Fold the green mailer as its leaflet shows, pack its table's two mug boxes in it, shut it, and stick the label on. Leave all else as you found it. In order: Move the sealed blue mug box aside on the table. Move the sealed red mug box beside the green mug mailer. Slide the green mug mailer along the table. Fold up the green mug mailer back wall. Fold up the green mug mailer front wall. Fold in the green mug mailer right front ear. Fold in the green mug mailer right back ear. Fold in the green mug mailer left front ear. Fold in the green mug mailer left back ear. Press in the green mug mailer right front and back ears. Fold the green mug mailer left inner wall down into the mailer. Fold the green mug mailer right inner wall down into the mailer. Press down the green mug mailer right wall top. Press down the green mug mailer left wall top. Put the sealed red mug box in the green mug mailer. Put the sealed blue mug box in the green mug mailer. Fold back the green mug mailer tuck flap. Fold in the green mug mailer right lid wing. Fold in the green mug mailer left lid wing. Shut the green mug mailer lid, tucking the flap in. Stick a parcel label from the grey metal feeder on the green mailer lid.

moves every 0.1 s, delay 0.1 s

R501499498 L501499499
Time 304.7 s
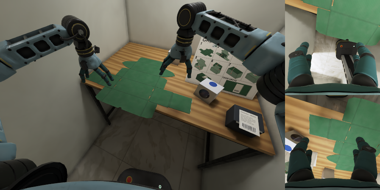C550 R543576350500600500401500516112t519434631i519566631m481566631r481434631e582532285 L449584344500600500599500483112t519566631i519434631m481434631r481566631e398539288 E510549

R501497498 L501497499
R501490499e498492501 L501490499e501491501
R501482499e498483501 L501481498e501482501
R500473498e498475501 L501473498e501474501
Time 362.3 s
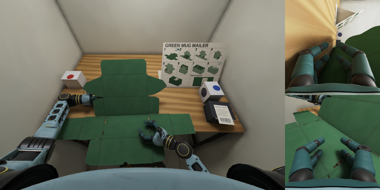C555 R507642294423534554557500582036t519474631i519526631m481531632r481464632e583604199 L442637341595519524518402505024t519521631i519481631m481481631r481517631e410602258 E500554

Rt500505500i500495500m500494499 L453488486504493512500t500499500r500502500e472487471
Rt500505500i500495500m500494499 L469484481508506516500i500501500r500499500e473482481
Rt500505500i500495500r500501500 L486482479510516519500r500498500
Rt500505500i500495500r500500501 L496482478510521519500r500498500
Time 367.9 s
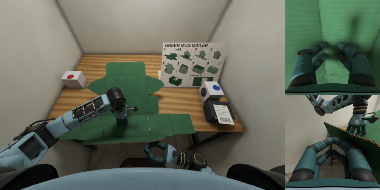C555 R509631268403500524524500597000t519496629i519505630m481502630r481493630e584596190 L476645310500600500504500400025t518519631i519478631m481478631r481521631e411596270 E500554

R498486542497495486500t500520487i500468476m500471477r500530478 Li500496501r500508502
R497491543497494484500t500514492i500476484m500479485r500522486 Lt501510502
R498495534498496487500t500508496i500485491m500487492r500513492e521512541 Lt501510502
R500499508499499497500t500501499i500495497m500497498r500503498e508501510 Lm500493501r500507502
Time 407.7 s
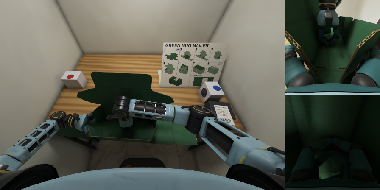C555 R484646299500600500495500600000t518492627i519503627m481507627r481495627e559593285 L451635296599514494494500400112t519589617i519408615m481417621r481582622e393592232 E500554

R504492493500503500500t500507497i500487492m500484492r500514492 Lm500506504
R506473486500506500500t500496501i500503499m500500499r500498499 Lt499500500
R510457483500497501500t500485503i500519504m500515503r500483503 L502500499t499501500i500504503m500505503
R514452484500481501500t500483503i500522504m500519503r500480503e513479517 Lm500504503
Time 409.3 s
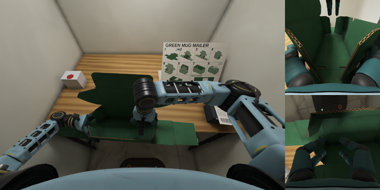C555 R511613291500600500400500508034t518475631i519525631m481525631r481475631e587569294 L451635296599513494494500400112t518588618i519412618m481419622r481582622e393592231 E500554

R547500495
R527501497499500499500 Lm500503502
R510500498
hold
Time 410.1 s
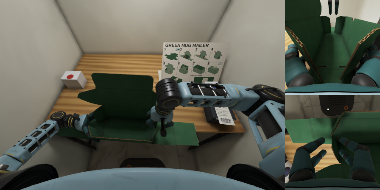C555 R522613291500600500400500506034t518475631i519525631m481525631r481475631e598568289 L451635296599514494494500400112t518587618i519413619m481420623r481580622e392592231 E500554

R502499498 Li500501500m500504502
R503499498
Lr500496502
hold
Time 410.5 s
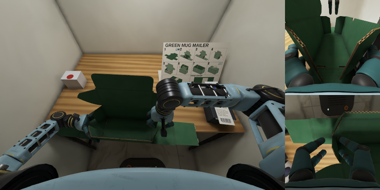C555 R523613290500600500400500506034t518475631i519525631m481525631r481475631e599568289 L451635296599514494494500400112t518587618i519414619m481420623r481580622e392592231 E500554

hold
R500516500
R499532502500501500500 Li500499500m500505503r500496503
R499546502
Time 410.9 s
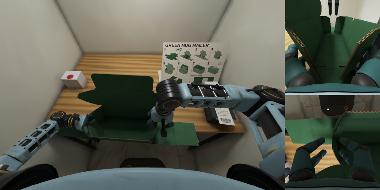C555 R523616291500600500400500506034t518475631i519525631m481525631r481475631e599568288 L451635296599514494494500400112t518587618i519414619m481420623r481580622e392592231 E500554

R500547501 Lt500501500i500501502
R501534499
Lt500498502i500502501m500502501r500497502
hold
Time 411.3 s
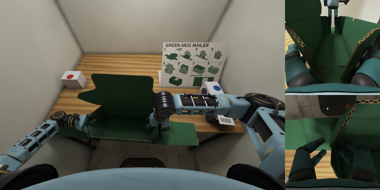C555 R523630291500600500400500507034t518475631i519525631m481525631r481475631e599575286 L451635296599514494494500400112t518587618i519413620m481421623r481580623e392592231 E500554

hold
Lt500499501m500503502
Lt500497501i500504502m500507503r500494503
Lt500496502i500505503
L501499499r500494503
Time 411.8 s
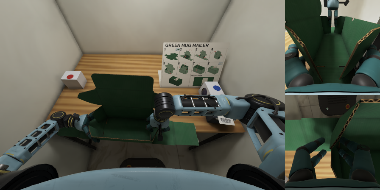C555 R523630291500600500400500507034t518475631i519525631m481525631r481475631e599575286 L451635296599514494494500400112t518586619i519414620m481420623r481580623e392592231 E500554

L501499498m500506503
Li500501501r500494503
L501499498
Lm500506503
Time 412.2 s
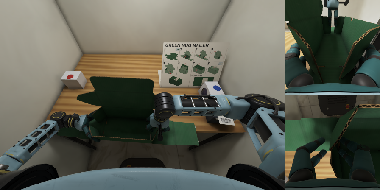C555 R523630291500600500400500507034t518475631i519525631m481525631r481475631e599575286 L451635296599514494494500400112t518584620i519417622m481422624r481578624e392592231 E500554

Lr500495502
hold
R499500499t500504500i500496500m500496500r500504500
R495500499 Lm500507503
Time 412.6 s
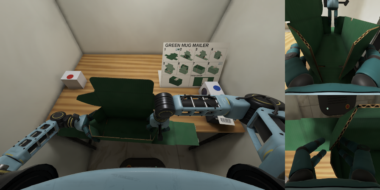C555 R523630291500600500400500507034t518475631i519525631m481525631r481475631e599575286 L451635295599514494494500400112t518583621i519417622m481422624r481578624e392592231 E500554

R492500499t500504500i500496500m500496500
R490499499t500504500i500496500m500496500r500504500 Lt500501500i500502501
R490499500t500504500i500496500m500496500r500504500 Lt500499500i500503501m500507504r500494503
R490499500t500504500i500496500m500496500 Lt500498501i500504502m500509504r500493504
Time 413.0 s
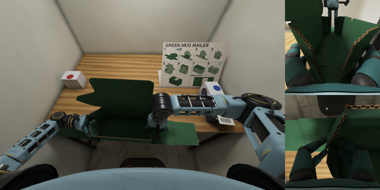C555 R520630291500600500400500507024t518480631i519520631m481520631r481479631e595576287 L451635295599514494494500400112t518584620i519418622m481423624r481578623e392592231 E500554

R492500500t500505500i500496500m500496500r500504500 Lt500495503i500504503m500507504r500492504
R495500499t500499500i500496500m500496500r500499500 Lt500495503i500505503m500509504r500490505
Ri500496500m500496500r500499500 Lt500495503i500505503m500510505r500489505
Ri500496500m500496500 Li500506503m500512505r500488505
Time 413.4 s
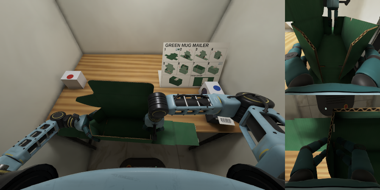C555 R517630291500600500400500507017t518483631i519516631m481516631r481482631e593576288 L451635295599514494494500400112t519581622i519421624m481424625r481576624e392592231 E500554

R501500499500499500500i500496500m500496500 Lt500497502i500506503
Ri500496500m500496500 Lt500496502i500506503m500511505r500488505
Ri500500501m500500501r500501500 Lt500501500i500501500m500506503r500494503
Rt500513496i500483492m500483492r500520493 Lt500504498i500496498m500501501r500498501
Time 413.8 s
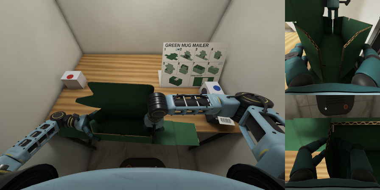C555 R517630291500600500400500506016t518480631i519512631m481512631r481480631e593576288 L451635295599514494494500400112t519577625i519425626m481427626r481574626e392592231 E500554

Rt500525488i500468478m500468478r500537480 Lt500506497i500493496m500499499r500501500
Rt500531482i500460466m500460466r500544468 Lt500502499i500496497m500493497r500506497
R503499501t500524485i500469473m500468472r500535473 L503499500m500494496r500506497
Lm500494497r500505497
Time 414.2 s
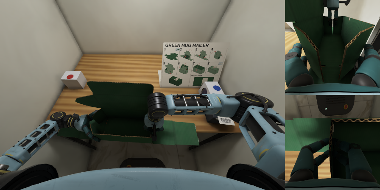C555 R517630291500600500400500506000t518489628i519502626m481503627r481490628e593576288 L451635295599514494494500400112t518581623i519420623m481424625r481576625e392592231 E500554

Rt500522487r500534474 Lt500499500m500498499r500502499
Lm500501500
Rm500468472 Lr500499500
R503500501 L503499499
R506500503500499500500 L506499500500499500500
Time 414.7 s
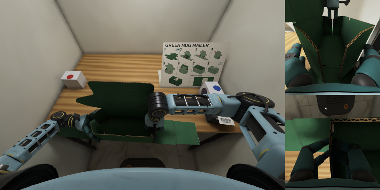C555 R517630292501600500400501506000t518489628i519502626m481503627r481490628e594576288 L451635296599514494494500400112t519579623i519420623m481420622r481580622e392592231 E500554

R509499504 L510499501
R510499505501499501500 L511498501500498500500
R511499505501499501500 L511498502
R512499506500498501500 L511499502500498501500
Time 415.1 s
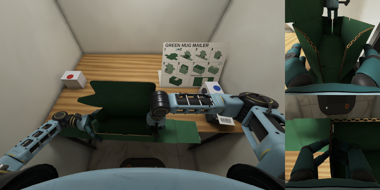C555 R520630293501600500400501505000t518489628i519502626m481503627r481490628e596575287 L454634296599513495495500400112t519580623i519420623m481421622r481579622e393592231 E500554

R512499506500498500500 L512500502500498501500
R512499507500498500500 L512500502
R512500507 L512499502501498500500
R512500507500499500500 L512499503
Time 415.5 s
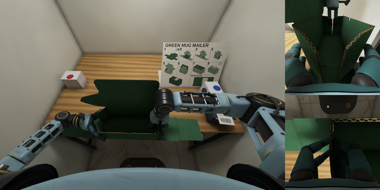C555 R523630296500600500400500503000t518489628i519502626m481503627r481490628e599574286 L458634297599514497497500400112t519580623i519420623m481421622r481579622e394593230 E500554

R512500506500498500500m500468471r500534475 L512500503500498500500
R512499506 L512500503500498500500
R510499505 L509500501
L505499500
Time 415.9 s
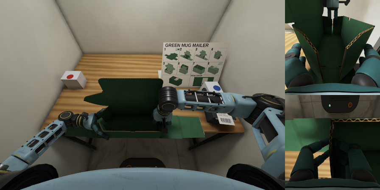C555 R527630298500600500400500501000t518489628i519502626m481503627r481490628e602573284 L462634299599514499499500400112t519580623i519420623m481421622r481579622e395595231 E500554

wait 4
Rt500521488i500469472m500467470
R500499499
hold
R499499499
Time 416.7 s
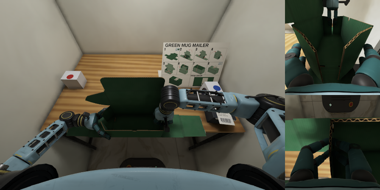C555 R529630299500600500400500501000t518489628i519502626m481502627r481490628e603572283 L463634299599514500500500400112t519580623i519420623m481421622r481579622e395595230 E500554

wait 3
Rt500518491i500472477m500470474r500530480 Lt500502499i500498499m500498499r500502499
Rt500513494i500478483m500476481r500524486
Rt500510496i500482487m500480485r500519490 Lm500498499
Rt500507498i500485491m500483488r500515493 Lt500501499
Rt500506498i500488492m500485490r500513494
Rt500505499i500490494m500487492r500511496
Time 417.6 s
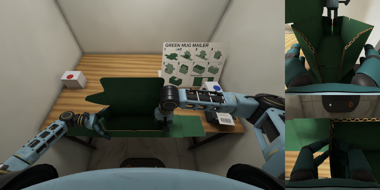C555 R528630299500600500400500501000t519488629i519502626m481503627r481489629e603572284 L463634299599514500500500400112t518581622i519419622m481419622r481581622e395595230 E500554

Rt500504499i500492495m500488493r500509496
Rt500503499i500493496m500490494r500508497
Rt500502499i500495497m500491495r500506498
Ri500496497m500493495r500505498
Rt500501500i500497498m500495497r500503499
Rt500501500i500499499m500499499r500501499
Rt500499500i500501500m500501500r500499500
Rt500498500i500502500m500502500r500498500
